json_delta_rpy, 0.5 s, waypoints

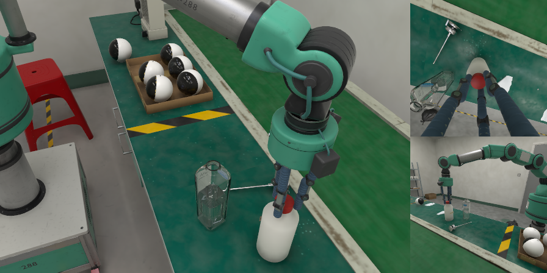R 790 674 167, 0 0 -100, 46 89 0, 35. Camera 1111 380 689, -70 28 -66, 36 93 1

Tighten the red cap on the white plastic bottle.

{"arm": {"position": {"x": 0.1, "y": 0.2, "z": -0.5}, "rotation": {"roll": -0.2, "pitch": 0.1, "yaw": 7.5}, "grip": 0.46}}
